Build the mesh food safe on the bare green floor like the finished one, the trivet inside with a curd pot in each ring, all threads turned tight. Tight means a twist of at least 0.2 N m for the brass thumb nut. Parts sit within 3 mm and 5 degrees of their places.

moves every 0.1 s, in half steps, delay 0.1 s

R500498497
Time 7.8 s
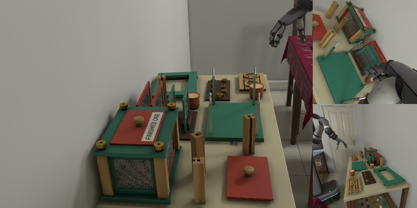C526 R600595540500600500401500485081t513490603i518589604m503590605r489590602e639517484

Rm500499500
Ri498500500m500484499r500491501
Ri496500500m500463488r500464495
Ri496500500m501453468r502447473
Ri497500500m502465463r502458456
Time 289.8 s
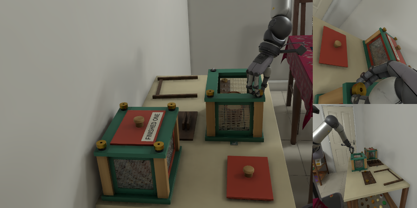C526 R567621506500600500416500445017t511524604i521553605m506554605r492534550e611537578

R500498497501548502500e502492466
R499498498501548502500t509531485r500501498
R500498500500546500500
R500498500500542500500
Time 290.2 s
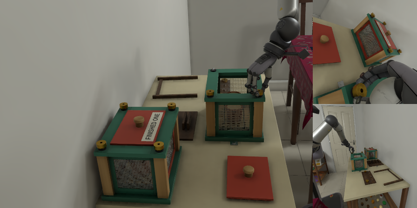C526 R567621506500600500404500474017t507524604i521552605m506555605r492534548e611535571

R500498500500538500500t513532486m498483492r500501499
R500498500500532500500
R500498500500530500500
R500498500500526500500t514532485r500501500
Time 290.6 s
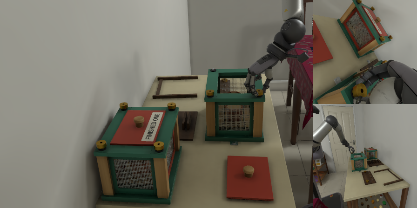C526 R567621506500600500400500493017t507524604i521552605m504555605r492536547e611534567

R502498499
hold
Rt515532485i496484494m501486493
hold
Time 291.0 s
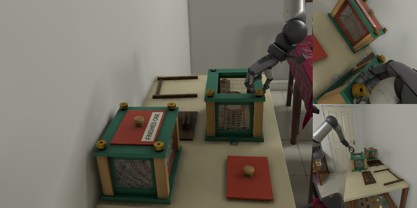C526 R567621506500600500400500504016t507524604i521553605m504553605r492536547e612534564

hold
R502498496500510500500t516532485i496483493
R502498496500518500500
R502498496500522500500
R500498497500522500500
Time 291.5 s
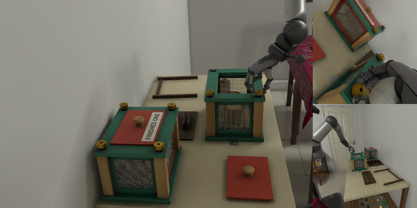C526 R567621506500600500400500510017t512524604i521553605m505554605r492536547e612534563

R502498499500516500500
hold
hold
hold
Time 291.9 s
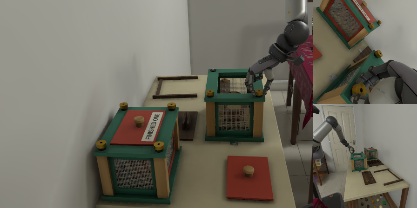C526 R567621506500600500402500518017t513524604i521552605m505554605r492536547e612534560

R502498499500516500500e495506491
R502500499500526500500
R502500499500526500500
hold
hold
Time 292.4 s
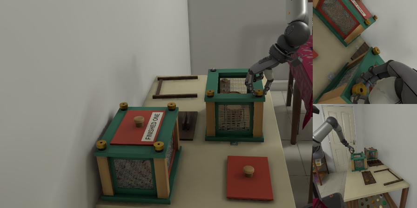C526 R567621506500600500404500528017t513524604i521552605m505554605r492536547e612534558

R502498499
hold
Rt509525490i497487495m500488495
Rt503509498i499496499m500496499
Rt500499500i500501500m500501500
Rt500498500i500502500m500502500
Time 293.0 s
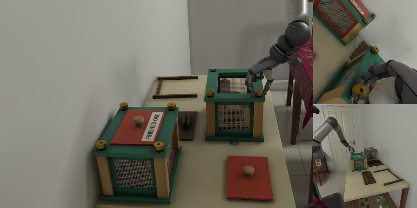C526 R567621506500600500405500530018t512523604i521553605m505555605r492536547e612535558

Rt501497500i500503500m500502500
Rt501496500i500504500m500503500
Rt501495500i499507500m500506500r500499504
Ri499505500m500504500
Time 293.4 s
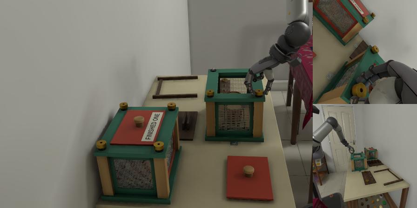C526 R567621506500600500405500530025t512520604i521556605m505558605r492536547e612535558

Rt500499500m500501500r500499504
Rr500499504
R502496499t500499500i500501500m500501500r500499504
R500474500r500499503
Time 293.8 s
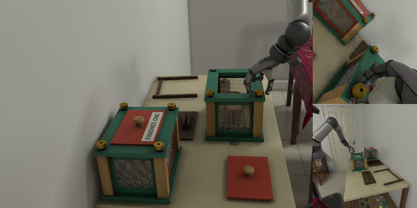C526 R567621506500600500405500530032t513517604i520561605m505561605r492535552e612535558

R499450506500496500500t500498500i500502500m500502500
R495440526500486500500
R491446550500472500500r500500501e519480584
R485466572500462500500e515492605
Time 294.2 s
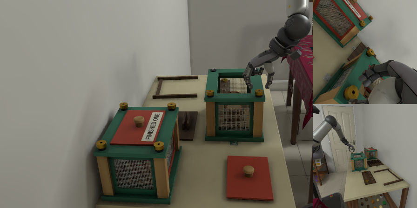C526 R567615507500600500404500528035t512516604i520563605m505563605r492534555e614532561

R484488583500456500500e514506616
R483502586500454500500e517516616
R483508586500454500500e518524615
R483506586501454502500e524532613
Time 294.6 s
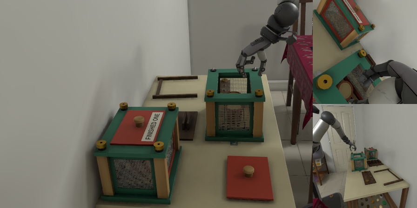C526 R564611521500600500400500504035t512515604i520563605m505563605r492534556e617532580

R483506586501454502500e527538610
R483508586503454500500e531546605
R483508586502454499500
R482508585502452499500
